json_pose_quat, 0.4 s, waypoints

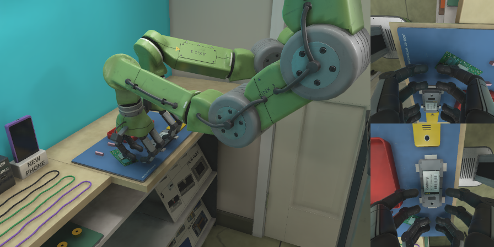R 452 -14 886, 0 0 -100, -100 0 0, 47, tips 18 -31 130, 18 31 130, -18 32 130, -18 -32 131. L 454 73 865, 0 -18 -98, 100 0 0, 13, tips 18 15 131, 18 -15 131, -18 -15 131, -18 15 131. Camera 13 702 1325, 40 -81 -43, -90 -43 -2
{"right": {"position": [0.452, -0.014, 0.886], "rotation": [0.002, 0.707, -0.707, -0.002], "gripper": 0.047, "thumb": [0.018, -0.031, 0.130], "index": [0.018, 0.031, 0.130], "middle": [-0.018, 0.032, 0.130], "ring": [-0.018, -0.032, 0.131]}, "left": {"position": [0.454, 0.073, 0.865], "rotation": [0.065, 0.706, 0.703, -0.063], "gripper": 0.013, "thumb": [0.018, 0.015, 0.131], "index": [0.018, -0.015, 0.131], "middle": [-0.018, -0.015, 0.131], "ring": [-0.018, 0.015, 0.131]}}

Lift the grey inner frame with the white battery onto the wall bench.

{"right": {"position": [0.453, -0.006, 0.863], "rotation": [0.001, 0.704, -0.711, -0.002], "index": [0.018, 0.032, 0.130], "middle": [-0.018, 0.031, 0.130]}, "left": {"gripper": 0.014, "thumb": [0.018, 0.014, 0.131]}}
